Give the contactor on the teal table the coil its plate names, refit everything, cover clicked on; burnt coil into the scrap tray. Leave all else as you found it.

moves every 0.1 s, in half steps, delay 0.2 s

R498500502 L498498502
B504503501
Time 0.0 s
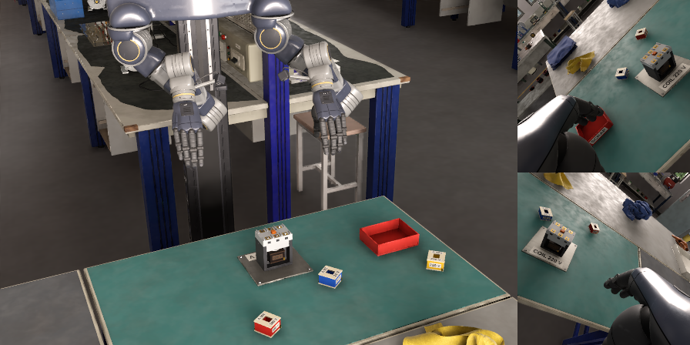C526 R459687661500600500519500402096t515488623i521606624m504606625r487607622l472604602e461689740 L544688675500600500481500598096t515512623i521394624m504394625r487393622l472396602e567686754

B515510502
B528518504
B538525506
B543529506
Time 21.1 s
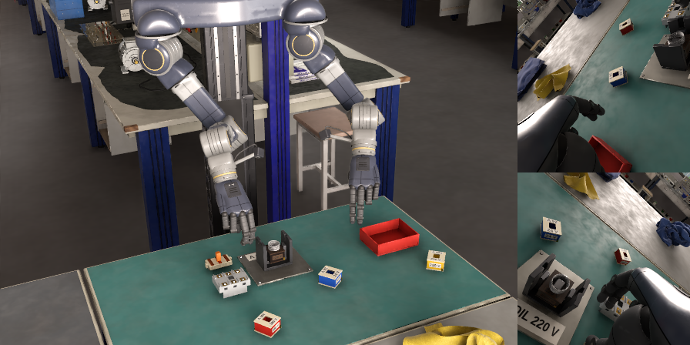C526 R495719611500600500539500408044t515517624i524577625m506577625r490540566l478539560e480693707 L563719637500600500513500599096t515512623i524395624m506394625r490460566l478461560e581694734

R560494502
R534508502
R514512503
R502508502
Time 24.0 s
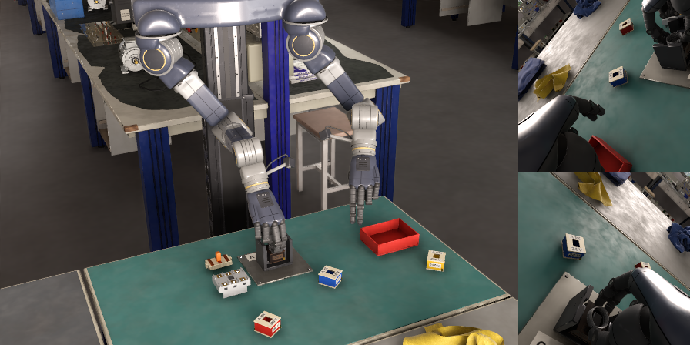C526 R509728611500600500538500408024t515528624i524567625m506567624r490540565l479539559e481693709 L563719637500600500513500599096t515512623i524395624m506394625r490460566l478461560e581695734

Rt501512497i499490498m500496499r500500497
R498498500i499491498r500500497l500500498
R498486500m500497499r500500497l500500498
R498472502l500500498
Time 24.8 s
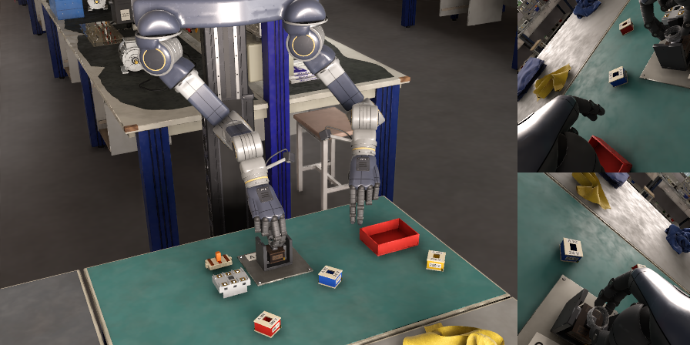C526 R509722611500600500538500408022t515528624i524567626m506566624r490541558l478541553e483691708 L563719637500600500513500599096t515512623i524395624m506394625r490460566l478461560e581695734

R437480478500484500500r499501499e498494466 L482498495500496498500t500488501i500515501m500512500
R418490471500478500500e491498453 L467496486500492496500t500489501i500514501m500512500
R406496466500476498500e483500441 L441494474500486492500t500487500i500511500m500512500
R402500464500476500500t502514496i499490497m500496499r500501499e480498435 L422492465501480488500t500488500i500504500m500512500
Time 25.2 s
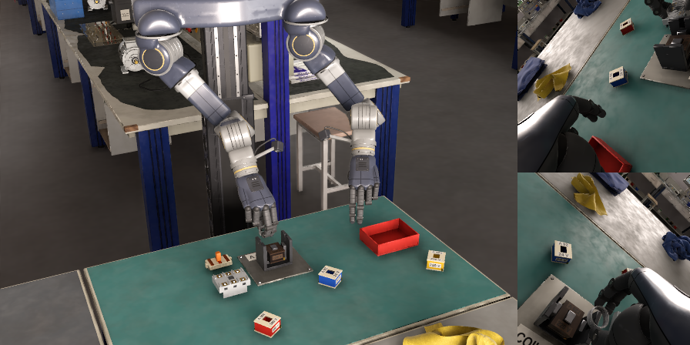C526 R499716608500600500547500412022t515528624i524567626m506565624r490541557l478541552e482690701 L561719636501600500511499599086t515505624i524406626m506401625r490460566l478461560e580695732

R402498464500474500500t503516495m500495498e476492428 L408490461501476488500t500494500i500504500m500505500
R404498466500474500500t503518495i498488497m500494498r500501499e472488424 L404492456501474488500t500495500i500504500m500505500
R404498466500474500500e467486422 L403492454501474486500t500496500i500501500m500501500
R406498466500474500500e461482420 L402490456501474486500t500489500i500504500m500505500r500500498l500499498
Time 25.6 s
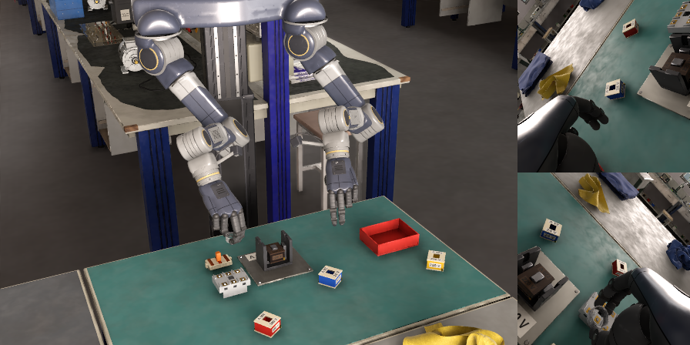C526 R478715600500600500563500422022t515529624i524566625m506565624r490542556l478541551e477689686 L544718628508600502495498600065t515493624i524413626m506413625r490460566l478461560e576693713

R410500469500476500500i498488496e456480425 L400490456501474488500t500498500i500501500m500502500r500500499l501500500
R419506473500480500500e456482437 L400492456501474488500t500492499i500506499m500505499r500500498l501500499
R445514483498486500500 L404494458501476488500t500505500i500499500m500499500r500500501l500500501
R472520492500492500500 L414498465501480490500i500499500l500500501
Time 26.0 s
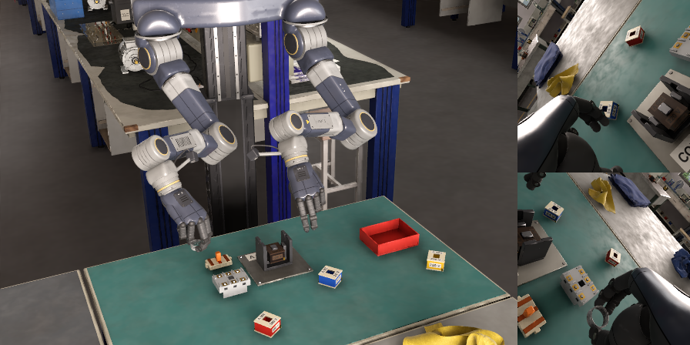C526 R458716592500600500576500435022t516529624i524567626m506565624r490543556l478541551e467685670 L524716618518598507475498597055t515486624i524416626m506417625r490460565l479461559e562685689

R490514499t502515496i498490497m500496499 L441510478500486494500
Rt502512497i499491498m500497500 L471520490498492496500
Rm500497499 L490514497
R504498502
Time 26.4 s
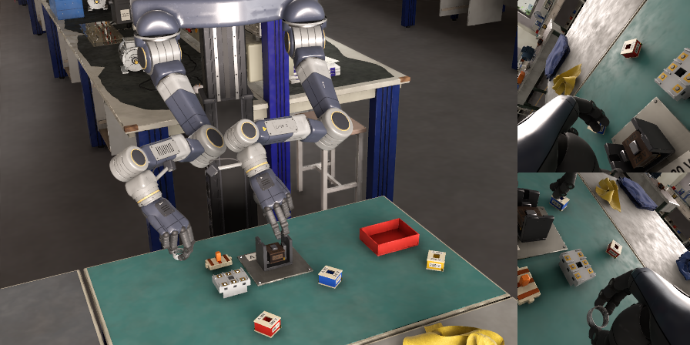C526 R452719590501600500580500440022t515529624i524567625m506565624r490543556l478541551e464685668 L509718611524597510462500592059t515490624i524416625m506416625r490460566l479461560e548680679

L500500502
hold
hold
hold
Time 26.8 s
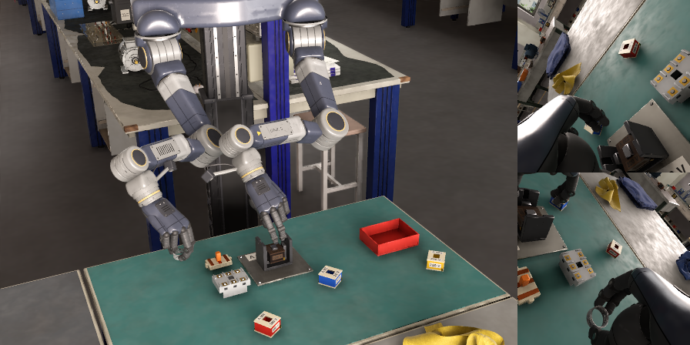C526 R452719590500600500580500439022t516528624i524567626m506565624r490543556l478541551e465685668 L508719611524597510461500592060t515490624i524416625m506416625r490460566l479461560e547680679

R502498504 L504498504
R504498504
L502500502
hold
R500498502
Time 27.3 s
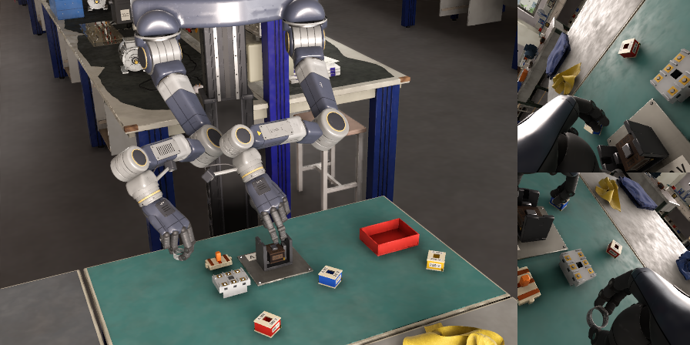C526 R453719591500600500580500439022t516528624i524567626m506565624r490543556l478541551e465685668 L508719611524597510461500592060t515490624i524416625m506416625r490460566l479461560e547681679

hold
L504506504t500497500i500501500m500501500
L506522504t500492500i500504500m500504500r500500498l500500499e506502504
L506540504502500500500t500497500i500501500m500501500r500500499l501500500
L504556502t500493500i500504500m500504500r500500499l500500499
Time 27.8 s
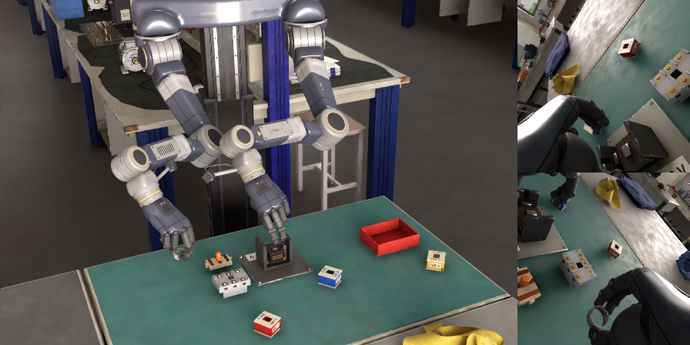C526 R453719591500600500580500439022t516528624i524567626m506565624r490543556l478541551e465685668 L509721611524597510461500592058t515489624i524417625m506416625r490460566l479461560e548681679

L502556502t500496500i500505500m501505500r500500501l500500501
L500540502
L500522502t500501500i500505500m500505500
L502510502i500505500m500505500
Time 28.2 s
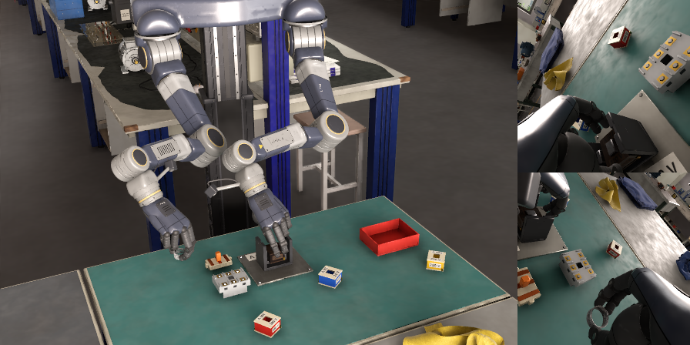C526 R453719591500600500580500439022t516528624i524567626m506565624r490543556l478541551e465685668 L509732612524596511461499592047t515483625i524422626m506421625r490460566l479461559e547684682

Li500505500m500505500
Lt500501500i500505500m500505500
L500498502i500505500m500505500
Li500501500m500502500
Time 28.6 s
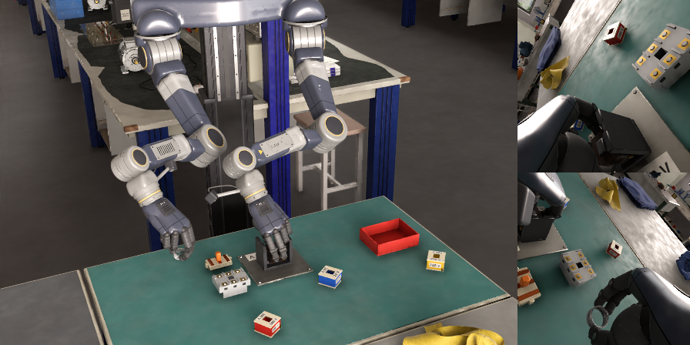C526 R453719591500600500580500439022t516528624i524567626m506565624r490543556l478541551e465685668 L509734612524596511461499592042t515484625i524428626m506428625r490460566l479461560e547684682

Lt501487498i499506498m500505498r500500499l500500499
Lt502475495i499511497m499510496r500500497l501500497
Lt503468491i498516495m499515494
Lr500500497l501499497
Lt503469491i498517495m500516494r500500497l501500497
Lr500500497
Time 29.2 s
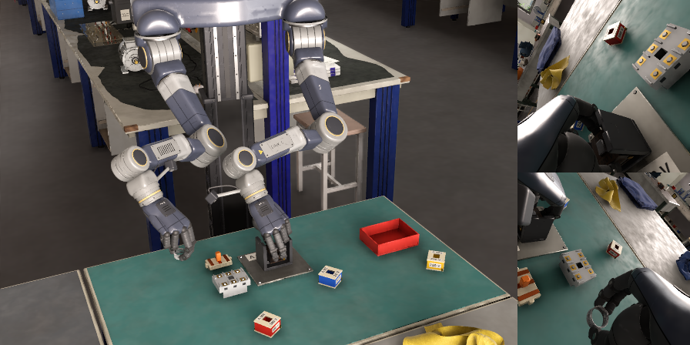C526 R453719591500600500580500439022t516528624i524567626m506565624r490543556l478541551e465685668 L509734612524596511461499592037t515481624i524430625m506429625r490460563l479461557e547684682

Lr500500497l500500498
hold
Lr500499497l500500498
L498496502
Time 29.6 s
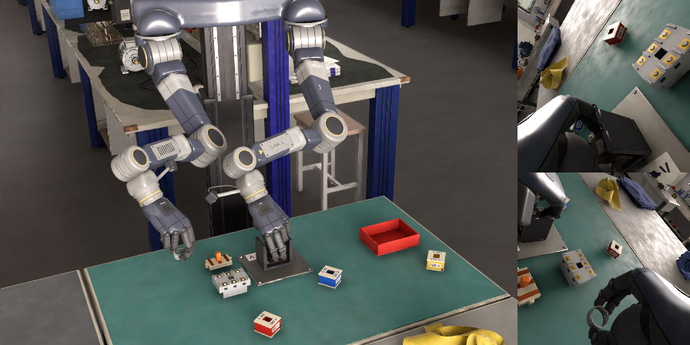C526 R453719591500600500580500439022t516528624i524567626m506565624r490543556l478541551e465685668 L509734612524596511461499592036t515481624i524430625m507430625r490460560l479460554e547684682

Ll500499498
hold
Lr499499499
L500486502
L500476502l500499499
L500462500r500499499
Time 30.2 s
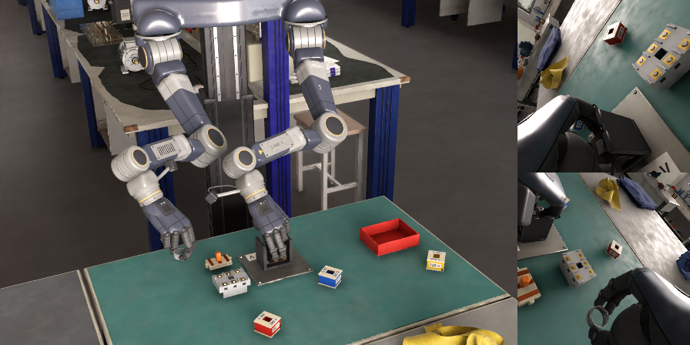C526 R453719591500600500580500439022t516528624i524567626m506565624r490543556l478541551e465685668 L509733612524596511461499592036t515481624i524430625m507429625r490459557l478459552e547684682

L498454502
L498440502
L498436502e507478482
L504438502498502500500e513480485
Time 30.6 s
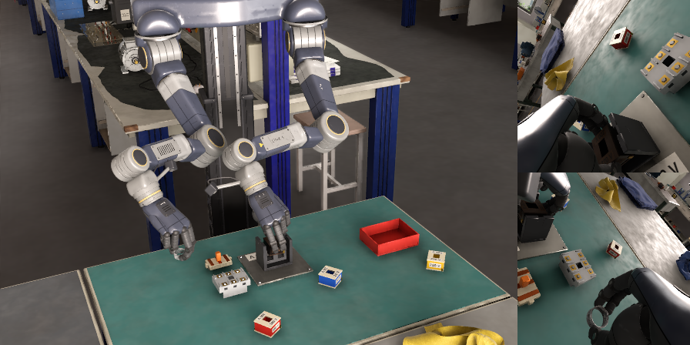C526 R453719591500600500580500439022t516528624i524567626m506565624r490543556l478541551e465685668 L509725612524596511461499592036t515481624i524430625m507430625r490458556l478458551e548683681

L518452507500506500500e522490497
L543472515502514500500e547504519
L567490524502524500500e570518540
L584502531500530500500e584530563
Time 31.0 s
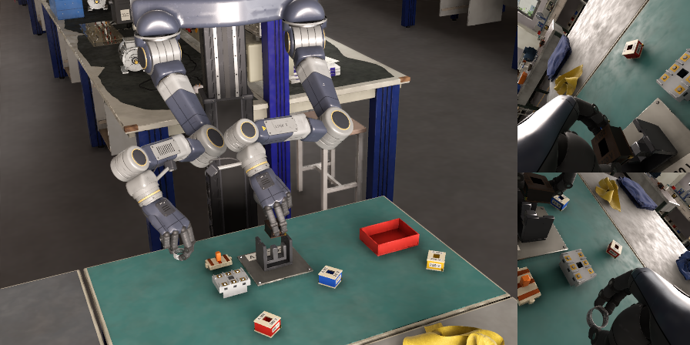C526 R452719591500600500580500439022t516528624i524567626m506565624r490543556l478541551e465685668 L513715612524597509467500594036t515481624i524430625m507430625r490458556l478458551e554680680

L596508534500534500500e587530581
L598510534500536500500e583526593
L598510534500536500500e572522598
L598510536500536498500e562516600
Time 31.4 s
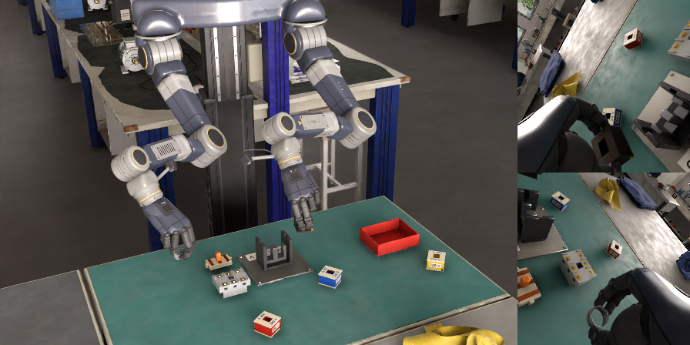C526 R453719591500600500580500439022t516528624i524567626m506565624r490543556l478541551e465685668 L533716619525597502491500600036t515481624i524430625m507430625r490458556l478458551e572687697

L598510534500536498500e554506597
L600510534502536500500e549498593
L602510534502536500500e545488587
L600510534500536498500e541480579
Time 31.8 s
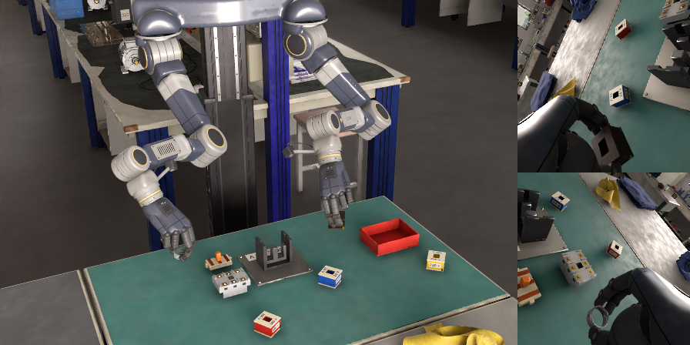C526 R453719591500600500580500439022t516528624i524567626m506565624r490543556l478541551e465685668 L555719625525597495519500598036t515481624i524430625m507430625r490458556l478458551e584689719

L598512534500534498500e538472568
L594514532500534500500e533470556
L584516529500532500500e526472542
Rt502512497i498490497 L557520521502522500500e513486523
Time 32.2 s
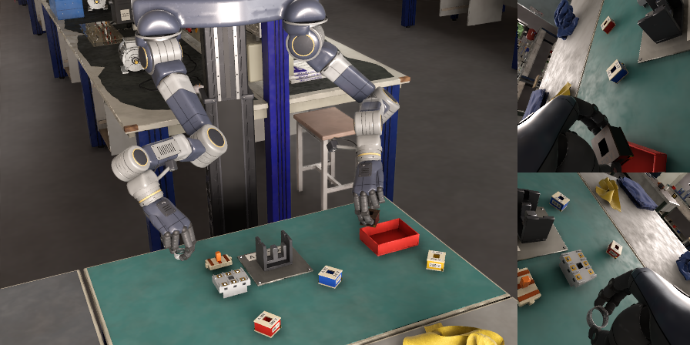C526 R453719591500600500580500439022t516528624i524567626m506565624r490543556l478541551e465685668 L576722632523597488544500590036t515481624i524430625m507430625r490458556l478458551e593684735

L527524512502510500500e502498508
L508516504500504500500e498502502
Le500500498
hold
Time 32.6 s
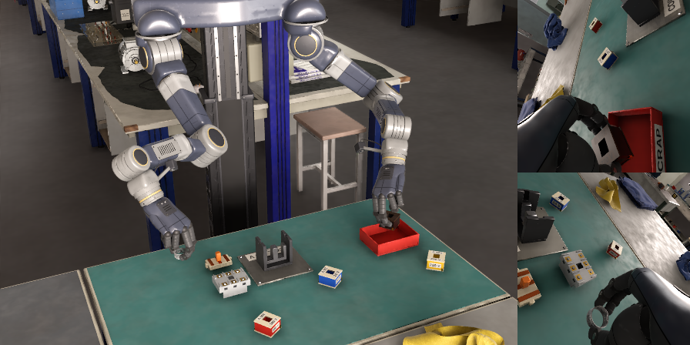C526 R453719591500600500580500439022t516528624i524566625m506565624r490543556l478541551e465685668 L585727634522597486553500585036t515481624i524430625m507430625r490458556l478458551e594682739

hold
L498512500500500498500
L498528500
L498540500500500498500
L498544502
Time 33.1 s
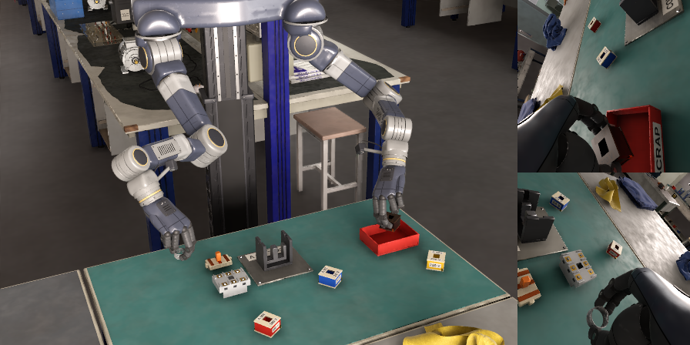C526 R453719591500600500580500439022t516528624i524566625m506565624r490543556l478541551e465685668 L585729634522597487553500585036t515481624i524430625m507430625r490458556l478458551e593683739

L496536502
L498524502
L500510502
hold
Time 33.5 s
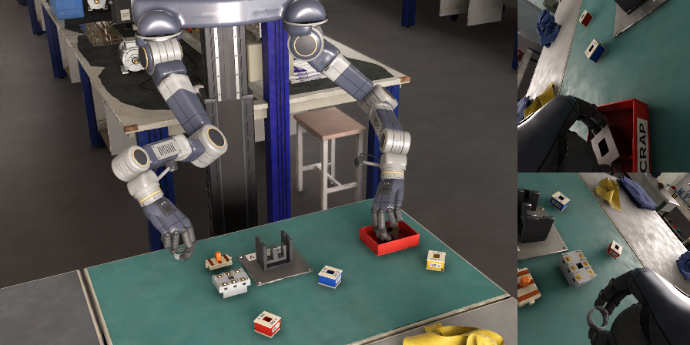C526 R453719591500600500580500439022t516528624i524566625m506565624r490543556l478541551e465685668 L585738634523596487553499585036t515481624i524430625m507430625r490458556l478458551e590686739

hold
L500506502t502476494i499512497m499512496r500499500
Lt500492499i500504499m500504499
Lt500501500i500499500m500499500r500501500
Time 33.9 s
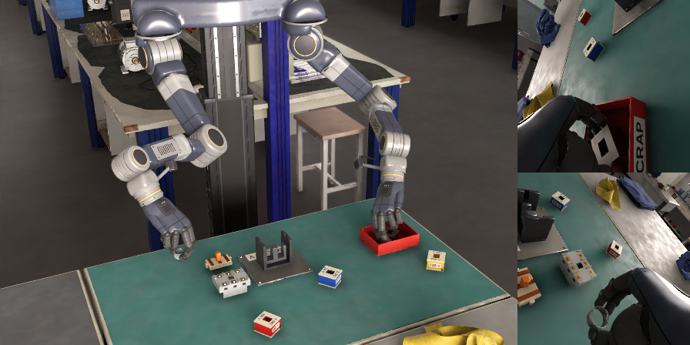C526 R453719591500600500580500439022t516528624i524566625m506565624r490543556l478541551e465685668 L585738634523596486553499585036t515481624i524430625m507430625r490458556l478458551e590686739

Lt500502500i500498500m500498500r500501500
Lt500503500i500497500m500497500
Lt500503500i500496500m500496500
Lt500505500i500492500m500492500r500500503l500500503
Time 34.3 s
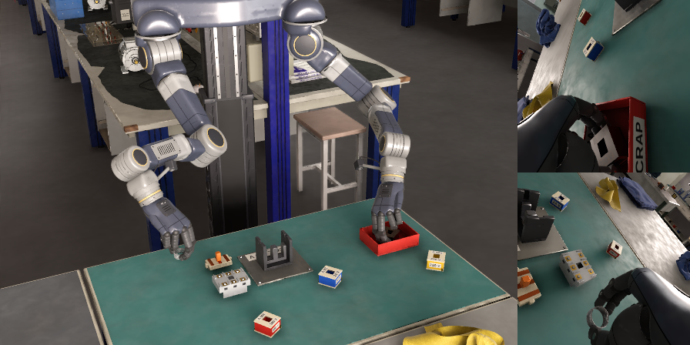C526 R453719591500600500580500439022t516528624i524566625m506565624r490543556l478541551e465685668 L585739634523596487553499585042t515484624i524428625m507428625r490458556l478458551e590687739

Lt500503500r500501504l500501503
Lt500501500r500501508l501502506
Lm499499500l500501503
L498496500t500503500i499496500m499496500l500500503
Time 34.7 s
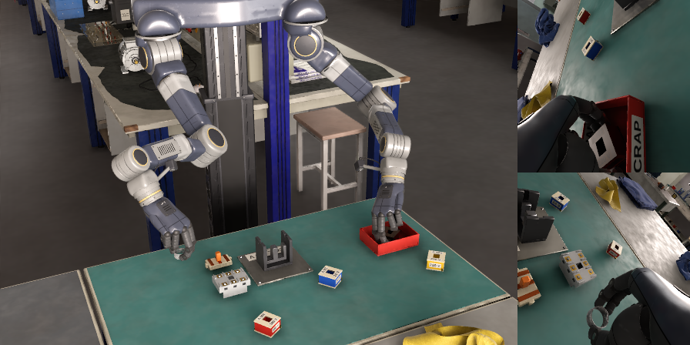C526 R453719591500600500580500439022t516528624i524566625m506565624r490543556l478541551e465685668 L585739634523596487553499585053t515488624i524420625m507420625r490459561l478460554e590687739

L498482500r500500502l500500502
L500464500e516482495
L506446492500498500500r500500501
L517440479500494500500l501500501
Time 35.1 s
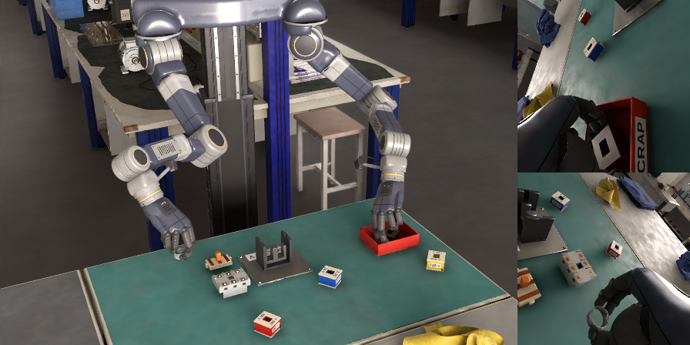C526 R453719591500600500580500439022t516528624i524566625m506565624r490543556l478541551e465685668 L585735634523596487553499585059t515490624i523417625m506416625r490460565l478460558e592685738

L537456454500488500500
L556478433500484500500
L565492422500482500500l500501501
L567496420498482500500e507466418
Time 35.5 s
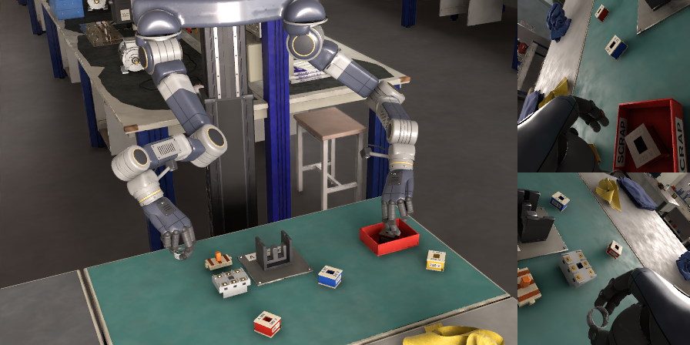C526 R453719591500600500580500439022t516528624i524566625m506565624r490543556l478541551e465685668 L593726624524596489546499589060t515491624i523417625m506416625r490460566l479460559e596679729

Rt501512496 L565500424498482500500e501464420
L558502431498484500500
L541512454498488500500
L521520477498494498500
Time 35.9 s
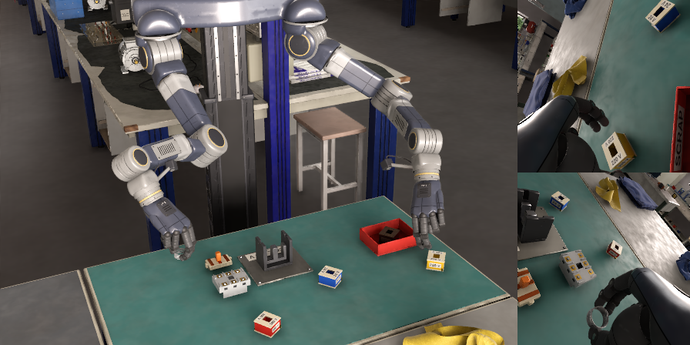C526 R453719591500600500580500439022t516528624i524566625m506565624r490543556l478541551e465685668 L607727607524597492534499594060t515491624i523416625m506416625r490460566l479461560e596672712

L508516492
hold
hold
hold
